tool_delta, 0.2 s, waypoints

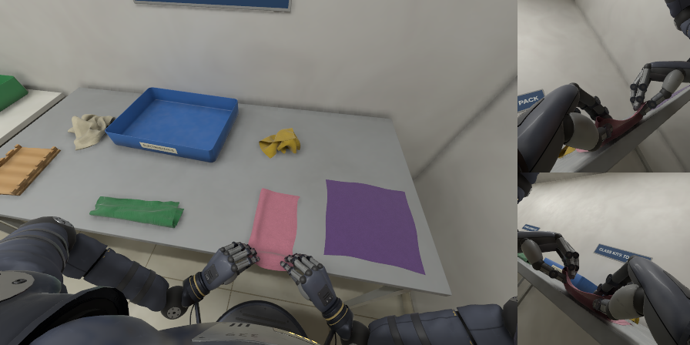R 77 612 153, -58 43 69, -25 -90 36, 0, tips 16 37 126, 22 51 126, 4 51 127, -13 47 121, -28 49 110. L -15 611 167, 79 43 45, -35 90 -25, 0, tips 16 -42 122, 21 -56 125, 5 -57 124, -13 -52 121, -28 -54 109. Base. Head 10 52. Camera 642, 0 79 61, 100 0 0

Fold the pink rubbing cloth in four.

R491520499508500506500t502521492i498487495m501493496r500501500l500501500 L491480500492500494500t501490496i499508497m499502499r500500500l500500500 B500500500 E500500
